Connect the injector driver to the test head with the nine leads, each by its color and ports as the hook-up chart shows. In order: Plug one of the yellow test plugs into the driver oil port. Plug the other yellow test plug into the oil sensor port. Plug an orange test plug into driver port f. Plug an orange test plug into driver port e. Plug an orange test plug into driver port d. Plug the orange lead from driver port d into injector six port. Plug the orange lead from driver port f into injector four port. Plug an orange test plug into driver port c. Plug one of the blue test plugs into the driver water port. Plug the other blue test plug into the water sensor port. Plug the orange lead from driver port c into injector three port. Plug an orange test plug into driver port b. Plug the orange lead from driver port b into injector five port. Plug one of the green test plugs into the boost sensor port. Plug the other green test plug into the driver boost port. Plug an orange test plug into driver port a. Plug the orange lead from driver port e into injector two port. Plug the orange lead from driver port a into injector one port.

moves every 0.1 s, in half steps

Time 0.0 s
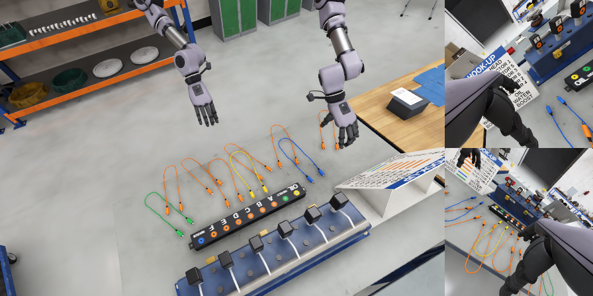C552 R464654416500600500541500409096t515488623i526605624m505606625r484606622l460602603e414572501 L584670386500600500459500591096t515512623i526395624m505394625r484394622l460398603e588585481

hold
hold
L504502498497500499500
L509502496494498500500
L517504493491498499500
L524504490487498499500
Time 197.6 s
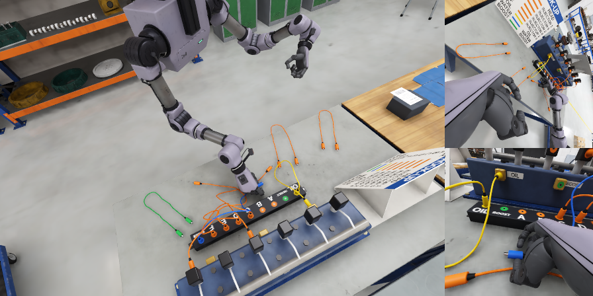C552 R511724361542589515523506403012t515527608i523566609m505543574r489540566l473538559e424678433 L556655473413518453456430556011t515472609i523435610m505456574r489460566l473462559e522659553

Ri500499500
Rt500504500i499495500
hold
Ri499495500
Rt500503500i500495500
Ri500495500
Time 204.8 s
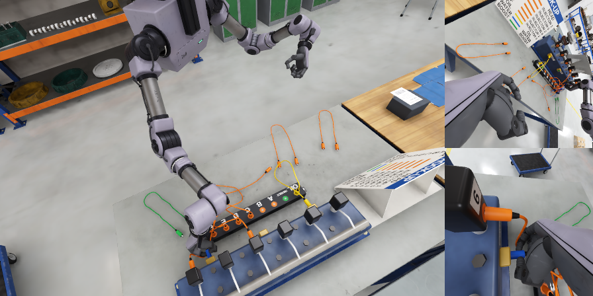C552 R461700289545585472413549509002t512534608i522558609m505543568r488541561l473538555e426649374 L556655473413518453456430556011t515472609i523435610m505456574r489460566l473462559e522659553

Rt504491502i501511501m500500506r500499506l500499504
R497502503t502496500r500500505
Rt501499499i500505500r500500503
Rt500501499r500500501
Ri500501500
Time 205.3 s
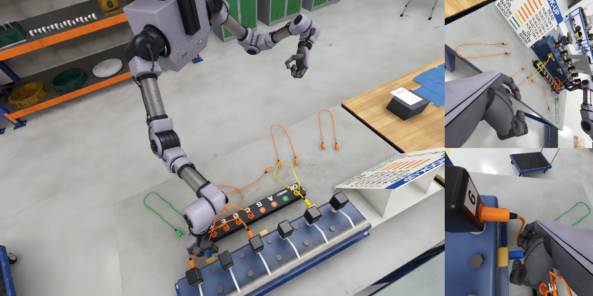C552 R461700289545585473413549509015t516526609i523569609m505543574r489540568l473537559e425650374 L556655473413518453456430556011t515472609i523435610m505456574r489460566l473462559e522659553

R498496501i500500501
R487478499i500499501r500500499
R473456498500498500500i500499501
R471432508498486501500
R479418523494468502500i500498500
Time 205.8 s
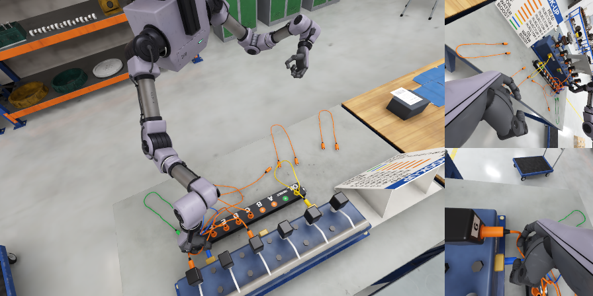C552 R456689291547585474413549503014t515527609i523568610m505543574r489540567l473537559e417649373 L556655473413518453456430556011t515472609i523435610m505456574r489460566l473462559e522659554

R506426536493448503500
R532444543493434503500
R548460545492426501500i500499500
R554470547490424497500
R551482553492426497500
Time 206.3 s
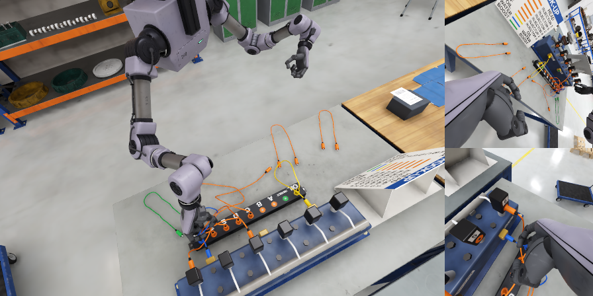C552 R466676304554584499428545447013t516527609i523566610m505543574r489540567l473537559e404650374 L556655473413518453456430556011t515472609i523435610m505456574r489460566l473462559e522659554

R547490557492426497500
R544496562492424497500
R543500563493426494500
R535504555495440493500
R526506543496454495500
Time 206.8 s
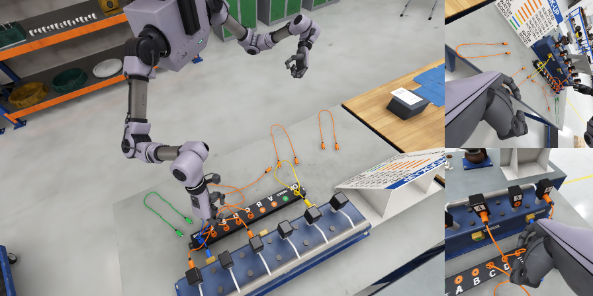C552 R476676320549583526474542413013t516527609i523566610m505543574r489540567l473537559e396651376 L556655473413518453456430556011t515472609i523435610m505456574r489460566l473462559e522659553

R514504524498474496500
hold
hold
hold
hold
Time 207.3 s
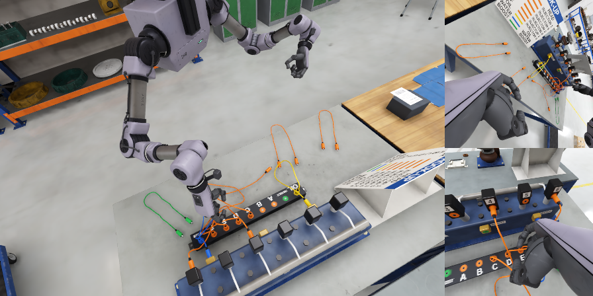C552 R477676322548583529481542411013t516527609i523566610m505543574r489540567l473537559e394651377 L556655473413518453456430556011t515472609i523435610m505456574r489460566l473462559e522659553

B500508500
B500522500
B500538500
B501549501
B501556501
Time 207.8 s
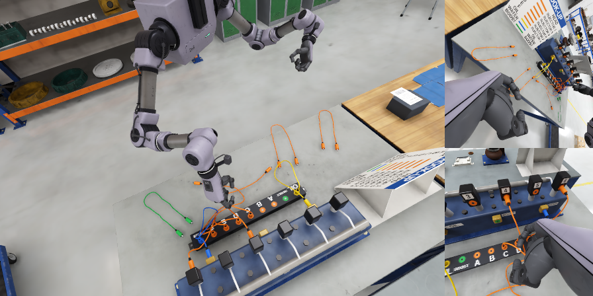C552 R487676337548583530481542411013t516527609i523566610m505543574r489540567l473537559e401651388 L566655488413518453456430556011t515472609i523435610m505456574r489460566l473462559e530659565

B501558501
B501553501
B501546501
B500533500
B500518500
